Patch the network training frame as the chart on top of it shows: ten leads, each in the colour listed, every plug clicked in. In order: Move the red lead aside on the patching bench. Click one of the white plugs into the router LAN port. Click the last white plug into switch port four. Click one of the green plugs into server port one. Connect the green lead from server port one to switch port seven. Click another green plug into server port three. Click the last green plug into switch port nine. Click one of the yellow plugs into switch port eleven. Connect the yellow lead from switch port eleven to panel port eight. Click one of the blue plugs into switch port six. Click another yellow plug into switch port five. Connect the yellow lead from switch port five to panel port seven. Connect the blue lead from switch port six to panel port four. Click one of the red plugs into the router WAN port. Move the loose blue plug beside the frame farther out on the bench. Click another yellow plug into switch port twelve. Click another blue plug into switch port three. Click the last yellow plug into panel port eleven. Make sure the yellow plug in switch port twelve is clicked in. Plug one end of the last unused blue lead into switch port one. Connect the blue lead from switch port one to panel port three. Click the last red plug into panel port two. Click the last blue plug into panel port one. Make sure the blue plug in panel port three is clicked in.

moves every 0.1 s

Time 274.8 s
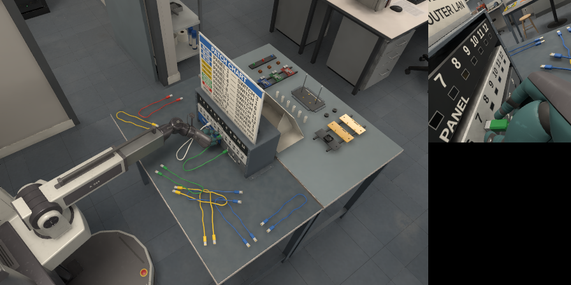C553 R505813496575544550550512414005t516530622i515565623m506536586r492532579l483531567e434788477

R493505491490494493500t500501500i501498500r500501502l500502505
R495503494493496495500i500498500r500499499l499502505
R499501498i500499500r500499498l500500501
Ri499500500
Ri500501500
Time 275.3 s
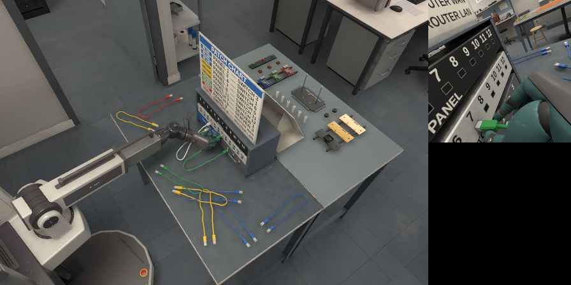C553 R503814493575543550555502416003t516532622i516563622m506536586r492531579l482532571e431792474

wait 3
Rt499501500i500499500
Rt499504500i500496499
Rt500505500i501495499
Rt500505500
Rt500503499i499503501
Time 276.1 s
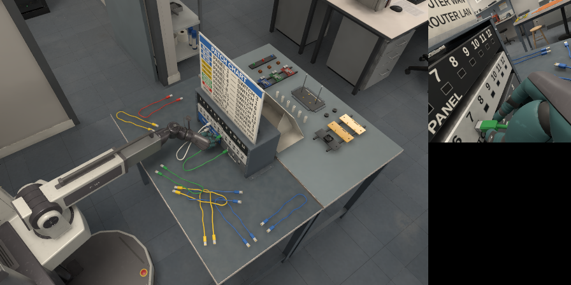C553 R503814493575543550555502416000t515535623i516561622m506536587r492531579l482532571e431792474

Rt502520491i502485496m500499498r500499496l501500498
Rt505534480i506468486m500498496l501499496
Rt507542473i509458477m500498496r500499496
Ri509458477m500498496r500499496l501499496
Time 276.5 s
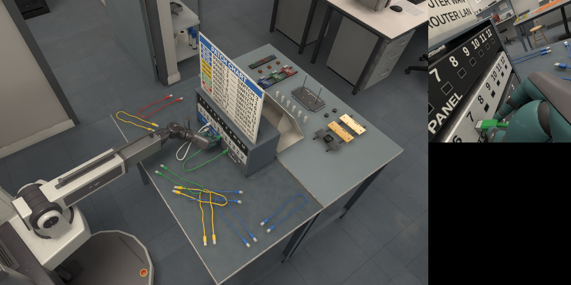C553 R503814493575543550555502416000t515538621i516560622m506535583r492531576l483531567e431792474

R502500501501500500500m501498496r500499496l502499496
R504501503503501502500t508542473m501499496r500499496l502500496
R505500505504502503500t508542472i509458476m500499496r500499496l501500496
R505500507504503503500
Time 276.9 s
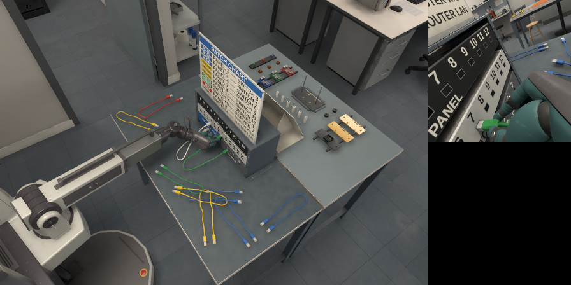C553 R503814494575543550553507415000t513540621i516561622m506534580r492529571l484531561e432791474

R506501509504502503500m500499496r500499496l500500497
R506502510504502502500
R506503509503502502500t509540473m501499496r500499496l500500497
R506503505502501502500m500499496r500500496
